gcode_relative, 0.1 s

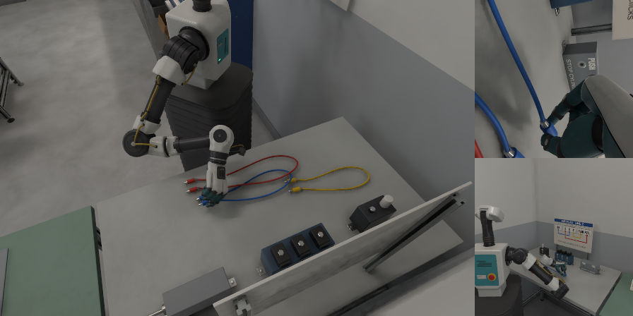R 277 -490 905, -36 -53 -77, 79 -61 5, 4, tips 14 34 124, 16 60 126, 7 45 64, -10 41 57, -22 41 52. Base. Camera 585 -808 1700, -30 52 -80, 88 47 -3

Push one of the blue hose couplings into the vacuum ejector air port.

G91 G1 X5.6 Y4.2 Z3.4 A-0.2 B0.0 C2.5 S0.0
